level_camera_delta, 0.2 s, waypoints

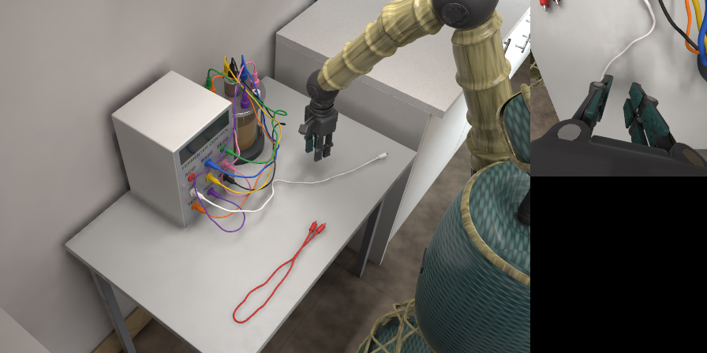R 174 1180 1104, 3 100 -4, -53 5 85, 30. Base. Camera 1283, 1 76 65, 100 -2 0

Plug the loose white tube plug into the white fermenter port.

R500507504504503503500 B500500500
